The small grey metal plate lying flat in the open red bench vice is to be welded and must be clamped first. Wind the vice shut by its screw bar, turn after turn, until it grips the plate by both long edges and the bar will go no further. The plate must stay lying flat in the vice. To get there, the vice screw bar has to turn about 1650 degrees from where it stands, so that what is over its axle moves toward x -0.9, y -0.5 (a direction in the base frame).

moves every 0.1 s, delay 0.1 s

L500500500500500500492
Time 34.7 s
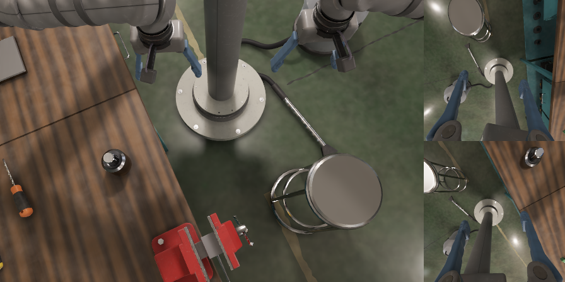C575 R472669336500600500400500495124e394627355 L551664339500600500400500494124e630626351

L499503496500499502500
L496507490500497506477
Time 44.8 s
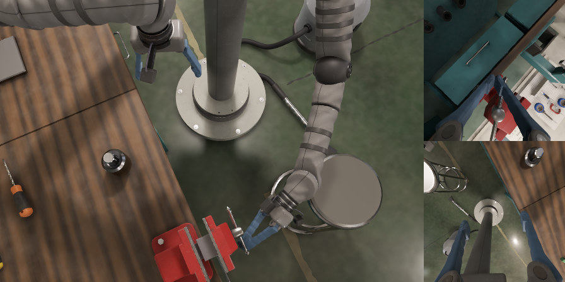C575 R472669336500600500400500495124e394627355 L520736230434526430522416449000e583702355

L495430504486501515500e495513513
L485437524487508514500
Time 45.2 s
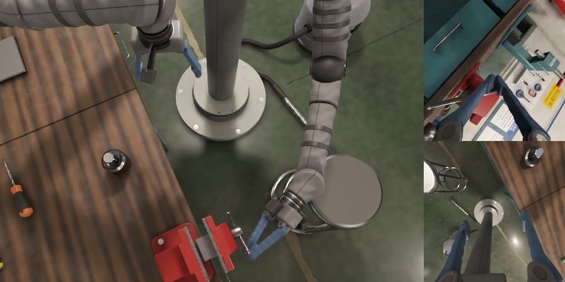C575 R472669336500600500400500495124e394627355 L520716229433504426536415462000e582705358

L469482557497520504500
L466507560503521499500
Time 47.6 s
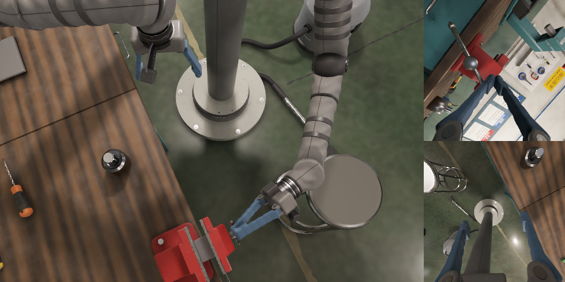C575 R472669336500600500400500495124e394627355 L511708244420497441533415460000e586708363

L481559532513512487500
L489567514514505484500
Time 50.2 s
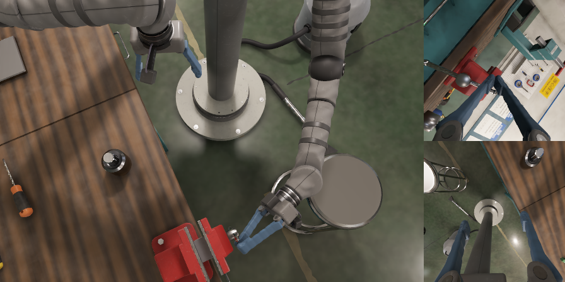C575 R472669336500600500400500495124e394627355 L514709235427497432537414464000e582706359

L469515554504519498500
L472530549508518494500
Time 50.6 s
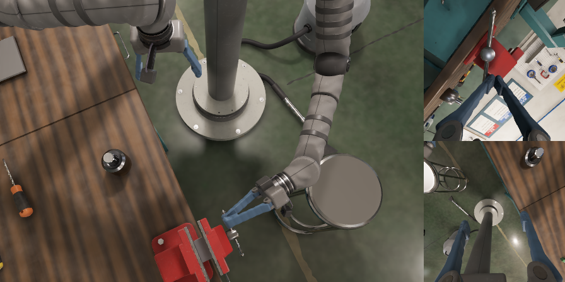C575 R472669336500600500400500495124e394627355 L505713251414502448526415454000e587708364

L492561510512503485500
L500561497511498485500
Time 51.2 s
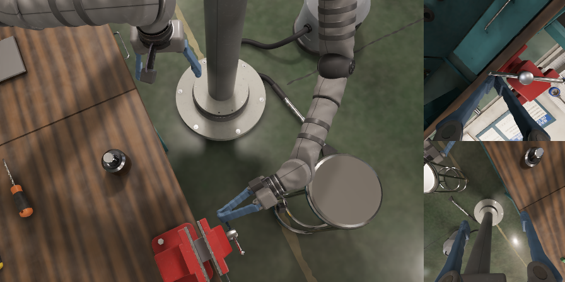C575 R472669336500600500400500495124e394627355 L503734253415525453510420441000e588705361

L501502500
hold
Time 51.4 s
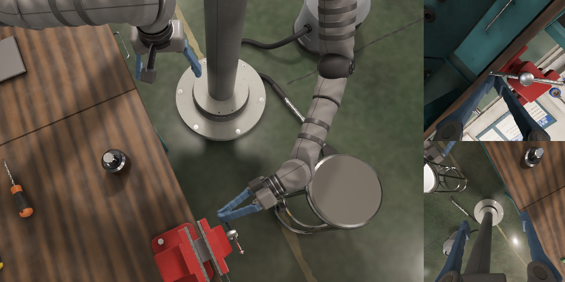C575 R472669336500600500400500495124e394627355 L503734253416525453509420441000e588705360

hold
hold
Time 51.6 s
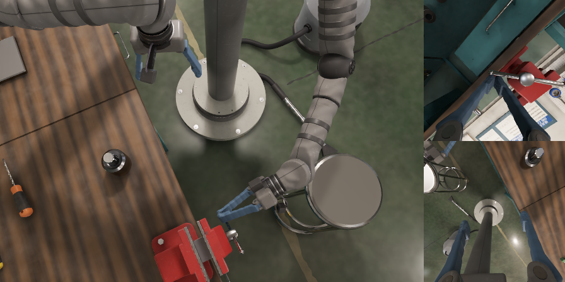C575 R472669336500600500400500495124e394627355 L503735253416525453509420441000e588705361

L501501499500499499500
L501503498
L502505496501499498500
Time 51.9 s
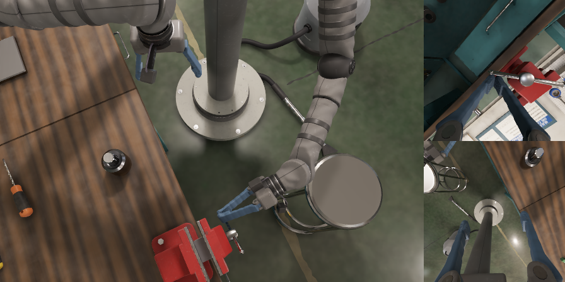C575 R472669336500600500400500495124e394627355 L503735253416525453509420441000e588705361

L502506495501499498500
L502507495501499498500
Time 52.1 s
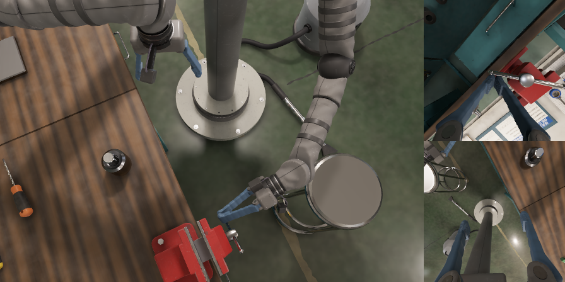C575 R472669336500600500400500495124e394627355 L503735252416526452509420441000e588705360

L502507496501498498500
L502507496
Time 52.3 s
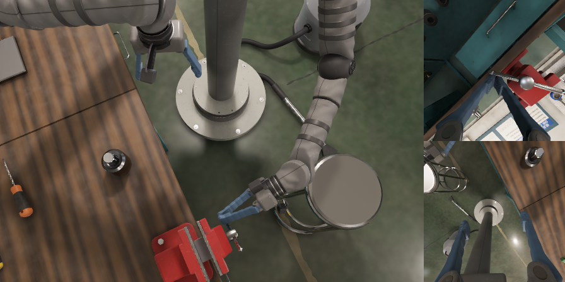C575 R472669336500600500400500495124e394627355 L504736252417527452508420440000e588705360

L502507495500498498500
L503507495500498498500
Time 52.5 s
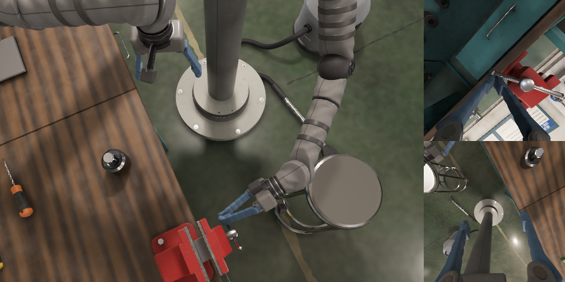C575 R472669336500600500400500495124e394627355 L504737251418528451508420440000e588704360

L503507494500498498500
L504506494501498498500
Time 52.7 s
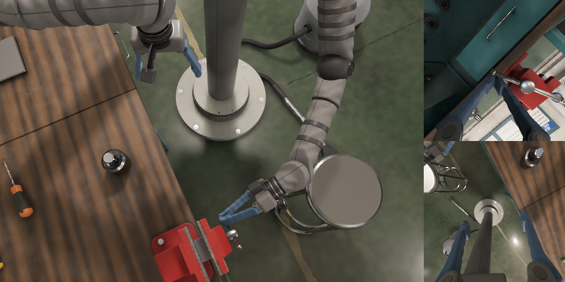C575 R472669336500600500400500495124e394627355 L504738250418529450508420440000e587704359

L504506493501498498500
L505506493
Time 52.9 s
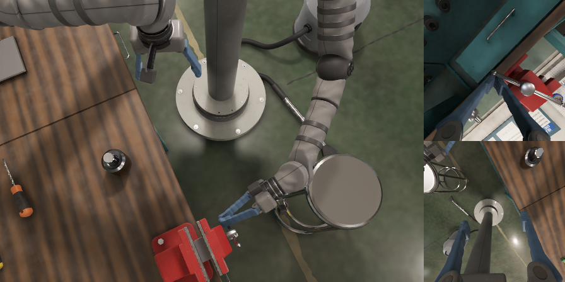C575 R472669336500600500400500495124e394627355 L504739249419530450508420440000e587704359

L506506493500498499500
L507505493500497499500
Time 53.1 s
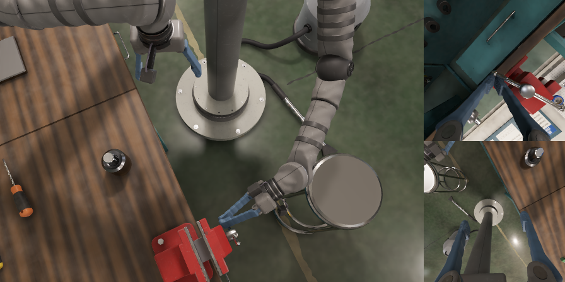C575 R472669336500600500400500495124e394627355 L504740249420531449507421440000e586704358

L507505492
L508505492500497498500
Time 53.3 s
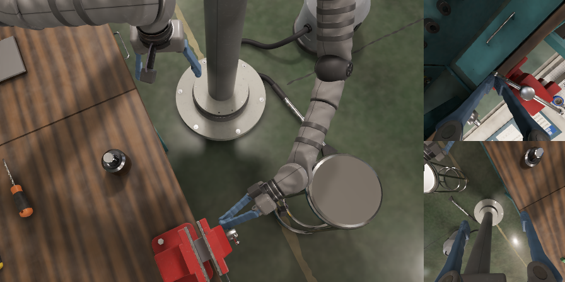C575 R472669336500600500400500495124e394627355 L504740248420531449508420440000e585704358

L508506491500497498500
L509506491500497498500
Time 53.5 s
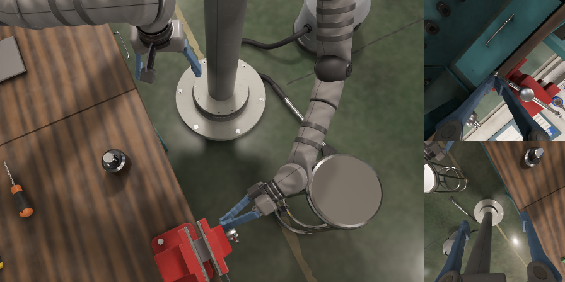C575 R472669336500600500400500495124e394627355 L505740247421531448508420440000e585704358

L510506490500496499500
L511506489500496499500
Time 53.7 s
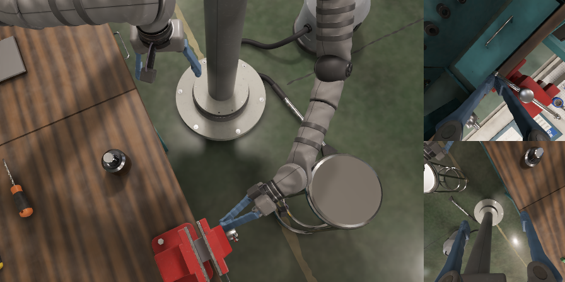C575 R472669336500600500400500495124e394627355 L505741246422532447508420441000e585703358

L500500500500500500500
L500500501
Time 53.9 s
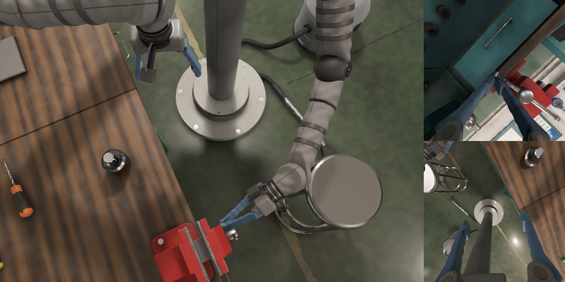C575 R472669336500600500400500495124e394627355 L505741246422532446508420441000e585704358

hold
hold
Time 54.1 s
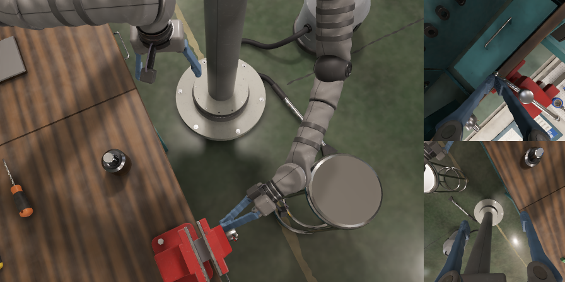C575 R472669336500600500400500495124e394627355 L505741246422532446508419441000e585704358

hold
R500500500 L501500499
L502499501
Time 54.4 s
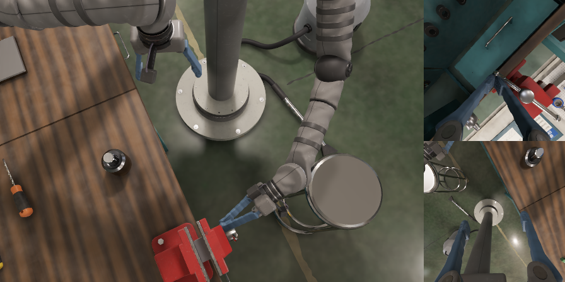C575 R472669336500600500400500495124e394627354 L505741246422532446508420441000e585704358

L505497508
L513495518500500500540
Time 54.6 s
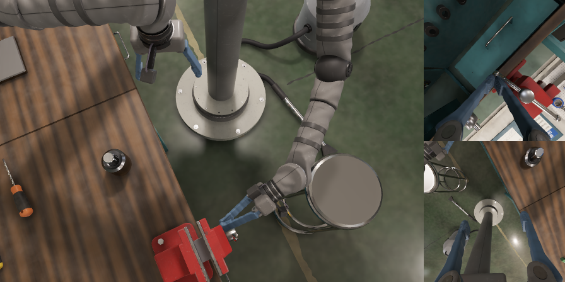C575 R472669336500600500400500495124e394627355 L505741247422532446508420441000e585704358

L528491528500500500540
L540487535500501501540
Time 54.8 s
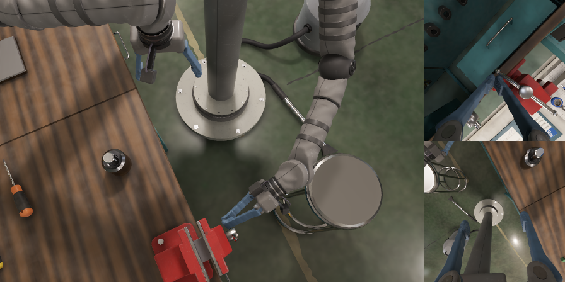C575 R472669336500600500400500495124e394627355 L507740249422532446508420441000e588704360

L548477536500501501540
L548468533500501501540
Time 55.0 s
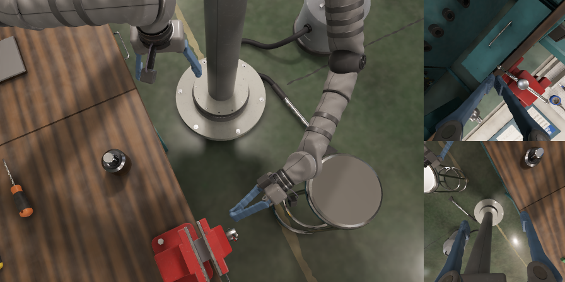C575 R472669336500600500400500495124e394627355 L514738255422532446508420441002e597705364

L541460527500501500540
L531460521500501500540
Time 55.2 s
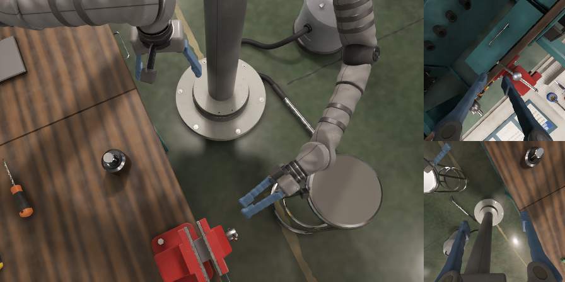C575 R472669336500600500400500495124e394627355 L522733260422532446508420441049e607705370

L518471513500501501540
L508484506500501501540
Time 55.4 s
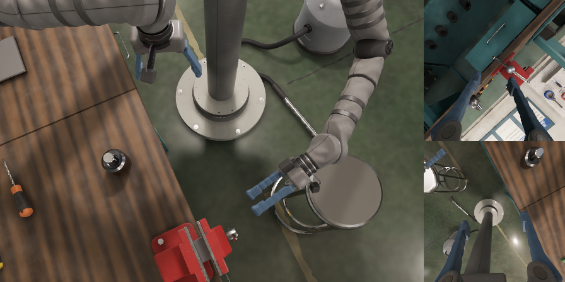C575 R472669336500600500400500495124e394627355 L527726264422532446508420441080e615702373

L502494502500501501534
hold
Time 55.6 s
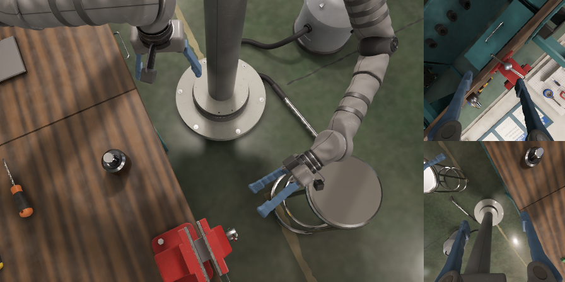C575 R472669336500600500400500495124e394627355 L529724265422532446508420441113e618700374

L500499500500500500500
hold
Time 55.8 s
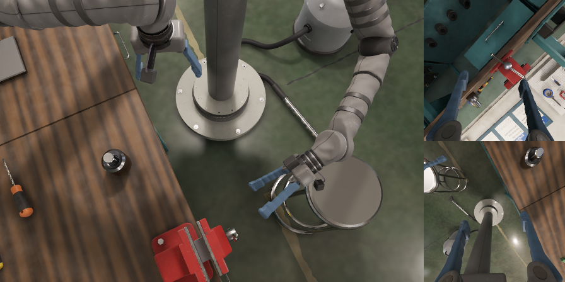C575 R472669336500600500400500495124e394627355 L529724265422532447508420441124e618700374

hold
hold
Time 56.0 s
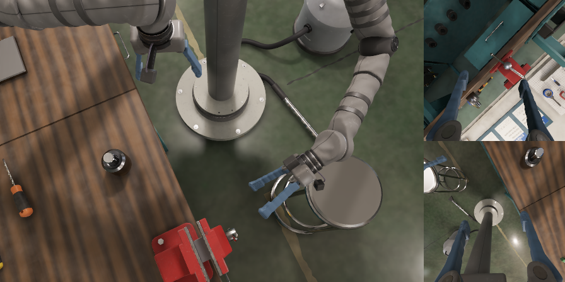C575 R472669336500600500400500495124e394627355 L529724265422532447508420441124e618700374

hold
hold
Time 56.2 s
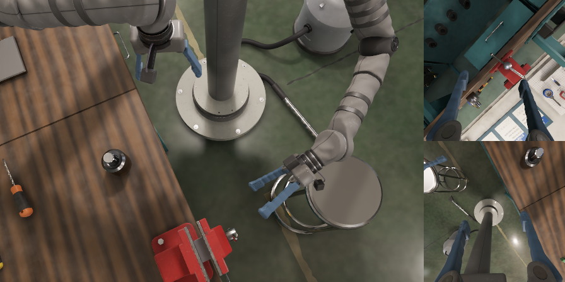C575 R472669336500600500400500495124e394627355 L529724265422532447508420441124e618700374

hold
hold
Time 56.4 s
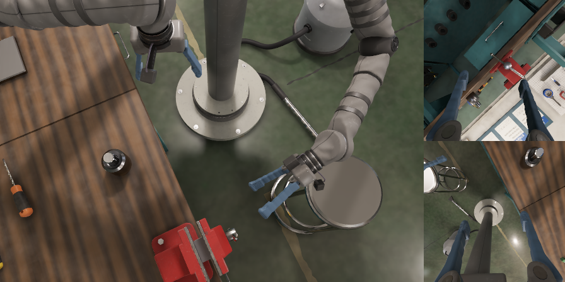C575 R472669336500600500400500495124e394627355 L529724265422532447508420441124e618700374

hold
hold
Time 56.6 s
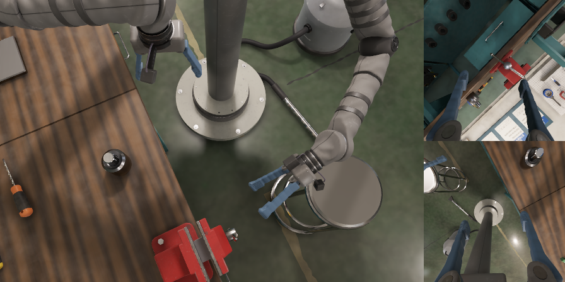C575 R472669336500600500400500495124e394627355 L529724265422532447508420441124e618700374

done
